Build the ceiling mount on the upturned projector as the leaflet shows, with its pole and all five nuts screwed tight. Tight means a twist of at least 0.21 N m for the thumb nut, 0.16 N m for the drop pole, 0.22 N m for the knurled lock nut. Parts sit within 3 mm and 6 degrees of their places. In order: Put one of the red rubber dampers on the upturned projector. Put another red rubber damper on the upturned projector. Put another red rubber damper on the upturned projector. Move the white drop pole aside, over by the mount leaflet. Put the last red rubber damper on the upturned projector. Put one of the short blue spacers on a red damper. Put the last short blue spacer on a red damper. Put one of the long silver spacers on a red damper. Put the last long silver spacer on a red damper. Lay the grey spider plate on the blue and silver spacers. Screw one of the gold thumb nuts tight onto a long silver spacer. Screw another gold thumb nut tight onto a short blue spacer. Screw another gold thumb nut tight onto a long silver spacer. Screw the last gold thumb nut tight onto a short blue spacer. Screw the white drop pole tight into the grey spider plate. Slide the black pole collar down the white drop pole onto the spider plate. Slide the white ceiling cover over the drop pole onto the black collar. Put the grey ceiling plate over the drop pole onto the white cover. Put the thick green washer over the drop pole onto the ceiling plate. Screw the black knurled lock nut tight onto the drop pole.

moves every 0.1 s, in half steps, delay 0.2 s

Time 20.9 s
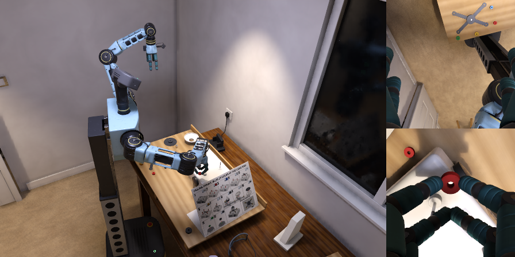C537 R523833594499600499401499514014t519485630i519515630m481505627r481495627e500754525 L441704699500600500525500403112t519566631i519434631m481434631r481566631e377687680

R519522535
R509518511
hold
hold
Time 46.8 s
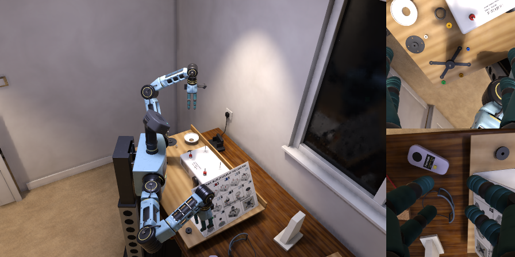C537 R521812476500600499454501589032t519476631i519524631m481524631r481476631e462787439 L505752665500600500500500400112t519566631i519434631m481434631r481566631e439735662

L510498482 B520469499
B514479499
hold
R488490518
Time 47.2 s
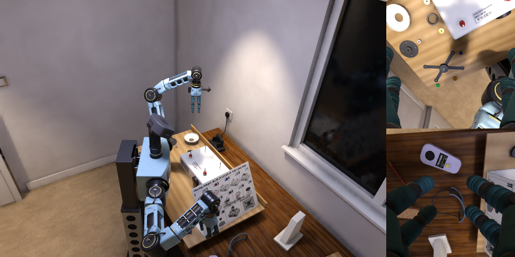C537 R529812464500600500454501589032t519476631i519524631m481524631r481476631e469787428 L514752653500600500500500400112t519566631i519434631m481434631r481566631e447735651

hold
hold
hold
hold
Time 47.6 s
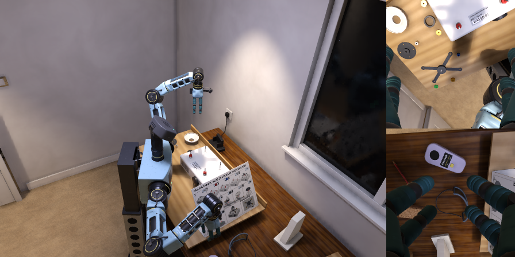C537 R529811464501600499454501589032t519476631i519524631m481524631r481476631e470787426 L513752653500600499500499400112t519566631i519434631m481434631r481566631e448736650

hold
hold
hold
hold
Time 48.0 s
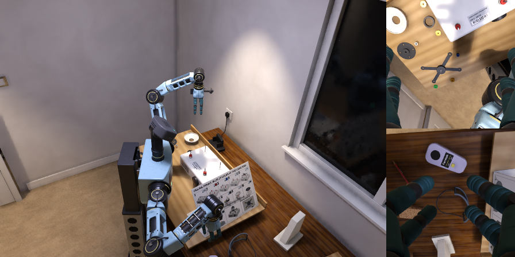C537 R530812462500600500454500589032t519476631i519524631m481524631r481476631e470787426 L515752650500600500500500400112t519566631i519434631m481434631r481566631e448735650

L498506504497498501500
L498520508491494500500
L496538516484488500500e492528535
L494558524476482503500e489546553
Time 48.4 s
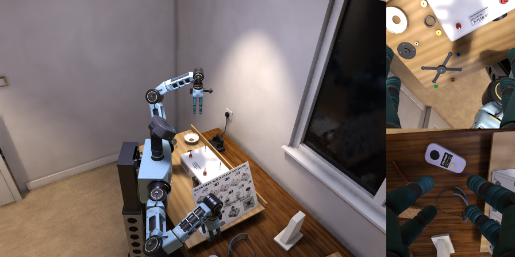C537 R530812463500600499454501589032t519476631i519524631m481524631r481476631e470787426 L514752651500600499500499400112t519566631i519434631m481434631r481566631e448735650

L496580525468476505500e490562568
L501600514461474508500e495580579
L507618495455474512500e502598588
L513630468452478517500e516616591
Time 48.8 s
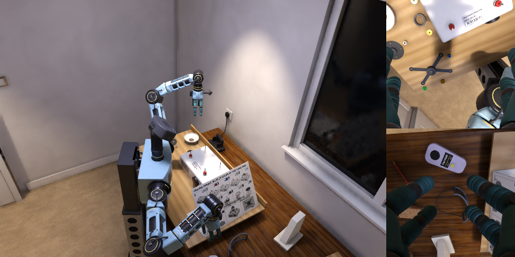C537 R530812463500600500454501589032t519476631i519524631m481524631r481476631e470787426 L514761654499599488509488401112t519566631i519434631m481434631r481566631e447741657

L518636437450484525500e534630587
L522634405453488531500e561642581
L523626378462486541500e583646568
L525614368479474548500e602642551
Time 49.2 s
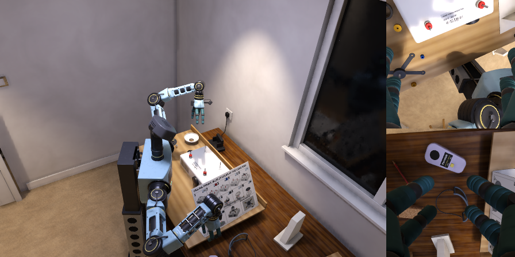C537 R530812463500600499454501589032t519476631i519524631m481524631r481476631e470787426 L516781650494592462524464410112t519566631i519434631m481434631r481566631e448759671

L529596377501458553500e614624533
L536580392523442554500e620600511
Re502500501 L541566404538432551500e622572494
L542556407548428542500e623550483
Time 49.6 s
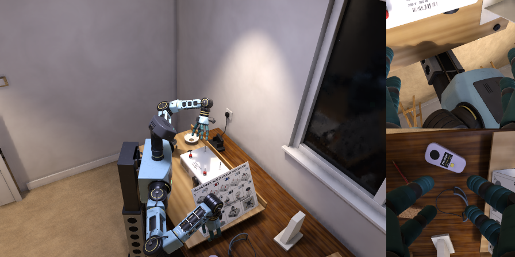C537 R530812463500600499454501589032t519476631i519524631m481524631r481476631e470787426 L520800631479582447545460420112t519566631i519434631m481434631r481566631e463782681

L541546408553428531500e623530471
L536538408556428522500e618512464
L532530413557428513500e614496455
L527522417555430503500e603482454
